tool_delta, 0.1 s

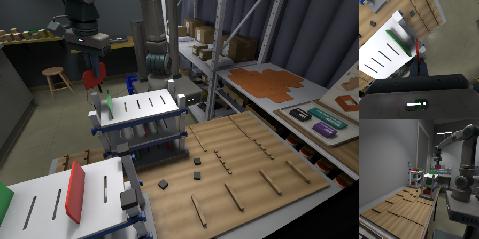R -276 215 507, -15 99 4, -97 -15 21, 3. Base. Camera 1420, -1 63 78, 100 1 0

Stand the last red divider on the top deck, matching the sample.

R485435488503500475497
